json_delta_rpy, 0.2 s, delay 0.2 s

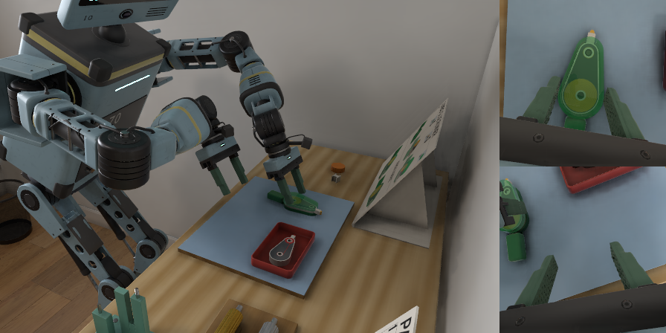R 505 -96 901, 53 -18 -83, -31 -95 1, 66. L 652 -10 851, 43 -11 -90, -32 -95 -3, 55. Base. Camera 813 -948 1419, -27 85 -46, 95 31 2

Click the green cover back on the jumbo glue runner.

{"left": {"position": {"x": -0.1, "y": -0.1, "z": -4.8}, "grip": 0.36}}
